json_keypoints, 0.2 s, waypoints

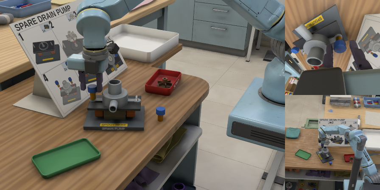R 501 426 107, 0 -1 -100, 97 26 0, 37. Camera -48 1151 547, 43 -78 -46, -87 -49 1
{"arm": {"points": [500.8, 426.9, 226.8, 473.3, 418.6, 106.8, 528.4, 433.4, 106.8]}}

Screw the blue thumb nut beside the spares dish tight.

{"arm": {"points": [508.8, 414.9, 227.2, 497.2, 388.5, 107.2, 521.9, 440.0, 107.1]}}
